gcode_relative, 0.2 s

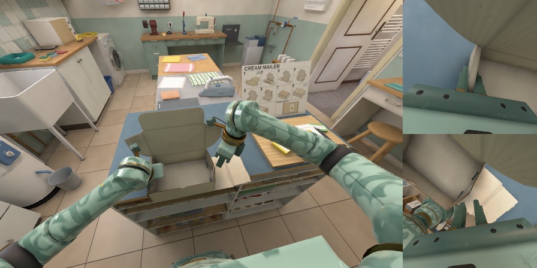R 397 -141 98, 0 18 -98, 78 -61 -12, 19. L 442 119 30, 50 1 -87, -1 -100 -1, 9. Base. Head -12 46. Camera 142 -16 524, 68 -14 -72, -20 -98 0

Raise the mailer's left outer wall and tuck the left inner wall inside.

T1 G91 G1 X0.4 Y-10.9 Z2.8 A1.2 B3.9 C-17.0 S13.7
T2 G91 G1 X0.0 Y0.0 Z0.0 A0.0 B0.0 C0.0 S6.4
